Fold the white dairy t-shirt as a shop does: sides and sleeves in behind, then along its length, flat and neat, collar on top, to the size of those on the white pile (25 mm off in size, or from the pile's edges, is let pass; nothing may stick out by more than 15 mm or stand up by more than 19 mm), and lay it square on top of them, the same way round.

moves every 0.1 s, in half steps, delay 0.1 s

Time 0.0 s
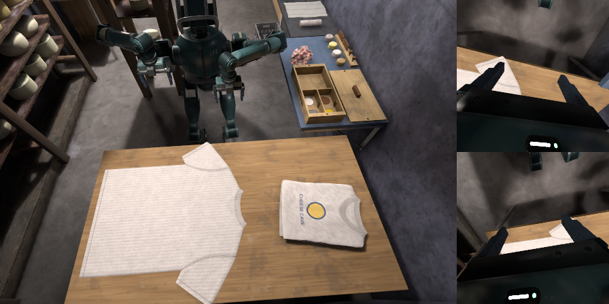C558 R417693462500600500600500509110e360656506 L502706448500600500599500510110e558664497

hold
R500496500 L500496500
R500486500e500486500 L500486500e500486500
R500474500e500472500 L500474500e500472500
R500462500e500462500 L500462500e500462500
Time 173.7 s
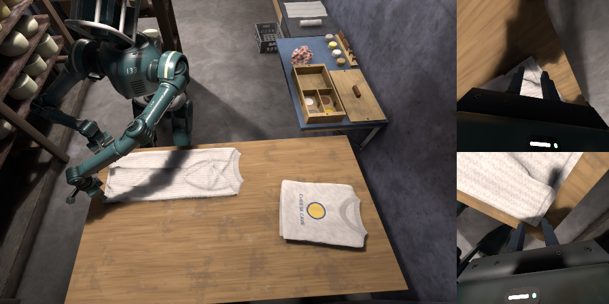C558 R345757406500600500433500426034e279703441 L352756348500600501426499568034e414682385

hold
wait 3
L501498502
hold
hold
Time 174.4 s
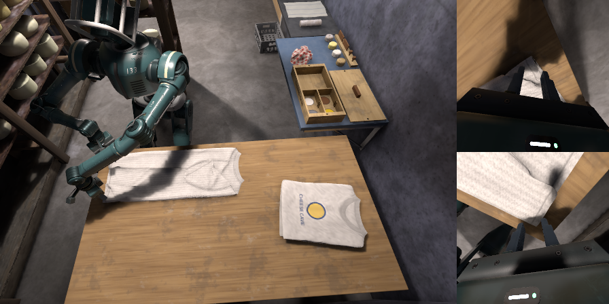C558 R345756406500600500433500426034e279703441 L352756348500600501426499568034e414682385

hold
R501512502 L503512497500498500500
R501524502500498500500 L505522497500496500500
R499528502500496500500 L505526497500496500500
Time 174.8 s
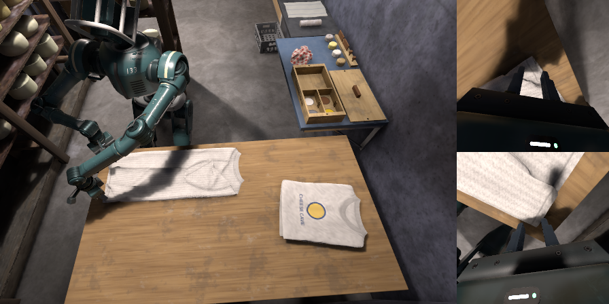C558 R345758407500600500433500426034e279704441 L352758348500600500426499567034e414682385

R499526502500496500500 L505524497500496500500
R499516502 L503516497
R500504500500498500500
R500500500
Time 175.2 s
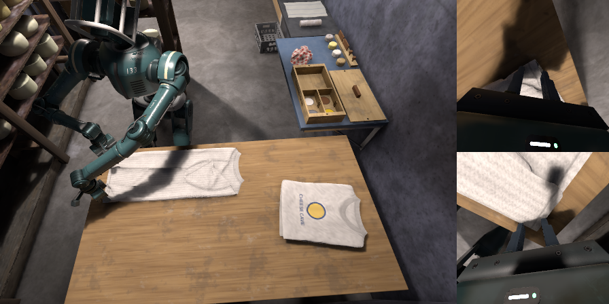C558 R345763407500600500434500424034e279705443 L353762347500600500424499565034e414685386

hold
hold
R500504500 L500504500
R500508500 L500508500
R500510500 L500512500
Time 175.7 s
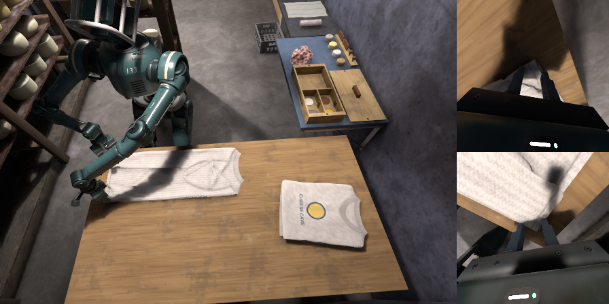C558 R345763407500600500435500424034e279705443 L353762347500600500424499565034e414685386

R500510500 L500512500
R500510500 L500510500
R500510500 L500508500
L500508500
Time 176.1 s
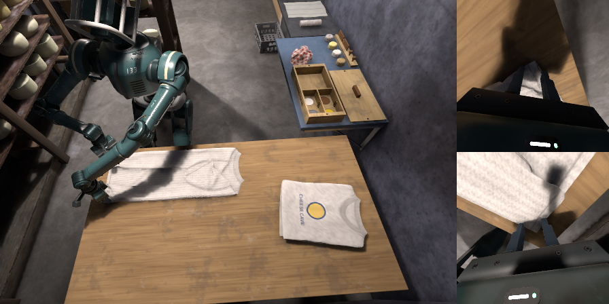C558 R345765407500600500435500424034e280706443 L353764347500600500424499565034e413687387

hold
L500506500
hold
R500506500500500500494 L500506500500500500494
hold
R501508502
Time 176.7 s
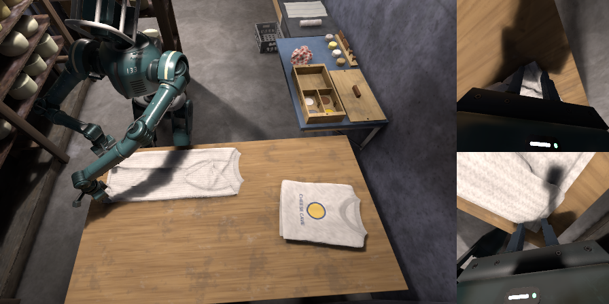C558 R345765407500600499435499424034e280706443 L353764347500600500424500565032e412687387

hold
R498508501502500499494 L500506500500500500494
hold
hold
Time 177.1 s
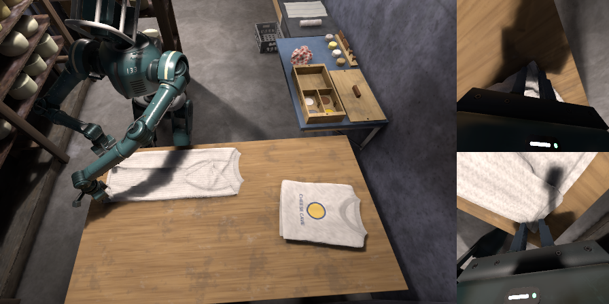C558 R345765407500600499435499424022e280706443 L353764347499600500424500565023e413687387

hold
R498508501502500501495 L502506499500500500495
hold
hold
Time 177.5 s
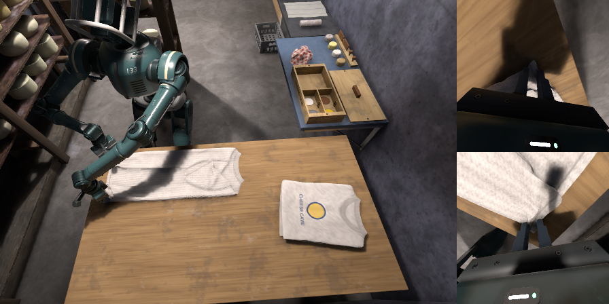C558 R345765407500600499435500424018e280706443 L353764347499600500424500566018e413687387

R501508502500500500494 L500506500499500498494
hold
hold
hold
R498508501502500499494 L502506499502500499494
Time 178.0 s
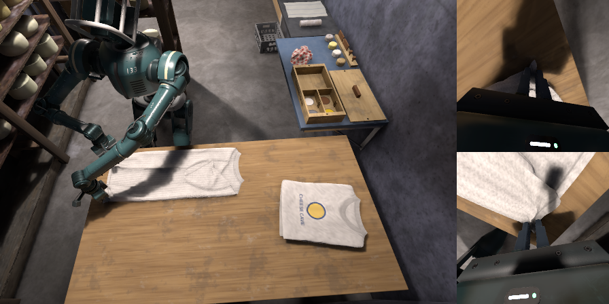C558 R345765407500600499435499424012e280706443 L353764347500600500425500566012e412687387

R498508501502500499494 L502506499502500499494
L500506500
L500506500500500500495
hold
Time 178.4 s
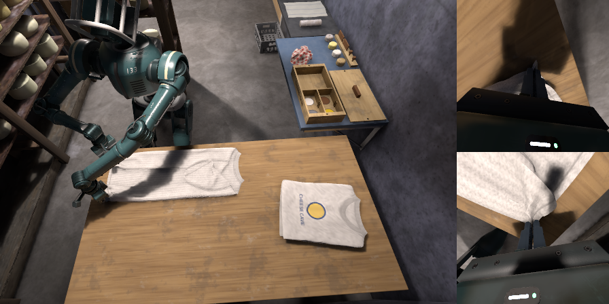C558 R345765407500600499435500424004e280706443 L353764347500600500424500566003e412687387

hold
hold
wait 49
R505498503 L504496501
R511486503 L511486501501500502500
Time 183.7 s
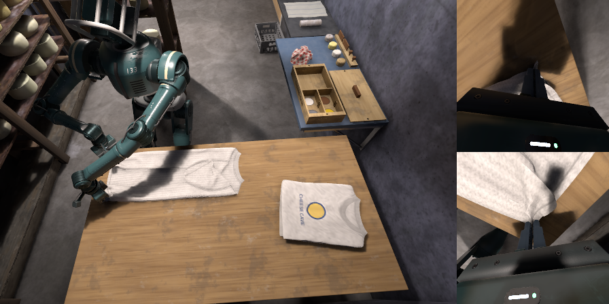C558 R345765407500600499435500424004e280706443 L353764347500600500424500566002e412687387

R517478502501500502500 L516480500499500504500
R521474501 L521474501
R525470500 L523470500501500504500
R527466501501500502500 L525468502501500504500
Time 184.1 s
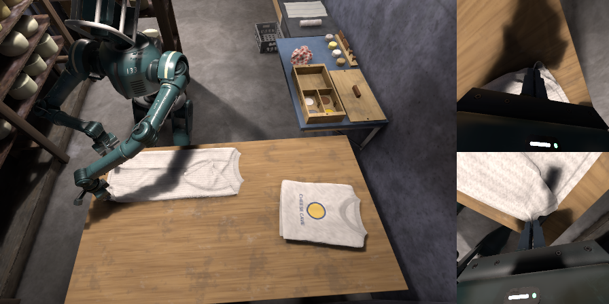C558 R349760407499600500435499424004e282706440 L357759347498600500425499566002e420683383

R530464503 L527468501499500504500
R533464502501500502500 L532466502500500506500
R535462501 L533464502502500506500e552468486
R540462502e531484461 L535464501502500506500
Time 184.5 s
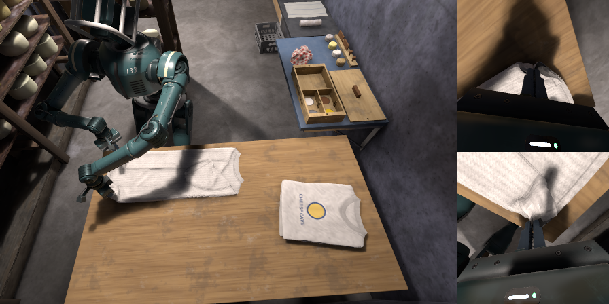C558 R356752408498600500435498424004e287705434 L363752347493600499425495566002e431678379

R542460502501500502500e531464453 L537462501500500506500
R542458504e533450450 L541460500500500506500
R544456503501500502500e537446451 L544460501500500506500
R546454503501500502500e541444452 L544458503502500506500
